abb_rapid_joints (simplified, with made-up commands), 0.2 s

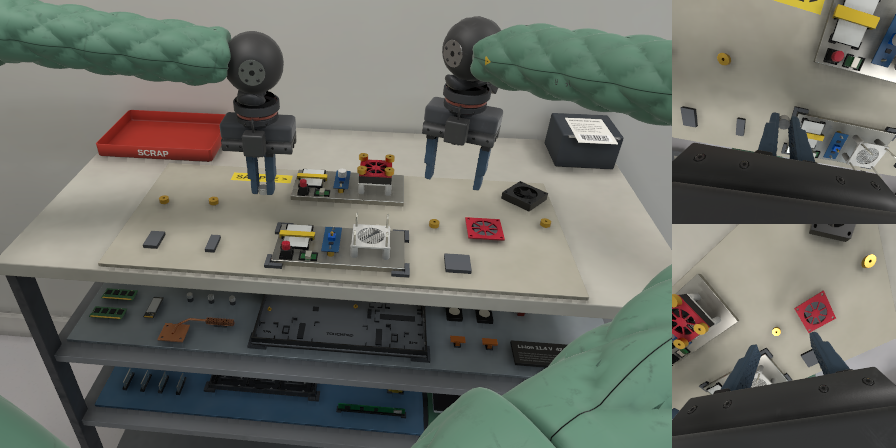R joints 115 48 -114 99 -74 82 -122, 804 -282 110, -1 1 -100, -19 -98 -1, 70. L joints 108 30 -104 106 103 -81 80, 732 25 87, 0 0 -100, 14 -99 0, 15. Torso joints 484. Camera -12 -280 569, 79 19 -58, 24 -97 1
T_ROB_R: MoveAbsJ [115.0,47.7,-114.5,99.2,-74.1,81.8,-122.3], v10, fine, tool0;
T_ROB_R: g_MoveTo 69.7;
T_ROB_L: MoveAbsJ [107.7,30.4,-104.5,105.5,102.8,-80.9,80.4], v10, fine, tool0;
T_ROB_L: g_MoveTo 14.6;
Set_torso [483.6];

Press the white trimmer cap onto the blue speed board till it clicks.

T_ROB_R: MoveAbsJ [114.0,47.6,-115.4,93.2,-74.6,81.8,-121.1], v300, fine, tool0;
T_ROB_L: MoveAbsJ [107.8,26.0,-103.6,105.0,103.6,-80.4,84.2], v300, fine, tool0;
T_ROB_L: g_MoveTo 6.2;
Set_torso [482.8];
